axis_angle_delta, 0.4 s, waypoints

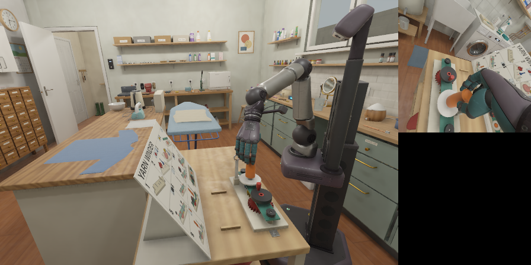R 245 472 141, 0 1 -100, -5 100 1, 23, tips 14 28 124, 22 65 126, 3 66 126, -13 59 121, -28 61 109. Base. Camera 132 1104 469, 43 -84 -33, -90 -44 -4

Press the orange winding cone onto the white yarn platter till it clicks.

position: 0.0 0.0 -0.5; gripper: 0.9; thumb: 0.0 -0.1 0.0; index: 0.0 0.1 0.0; middle: 0.0 0.1 0.0; ring: 0.0 0.1 0.0; little: 0.0 0.1 0.0
base: 0.0 0.0 0.0
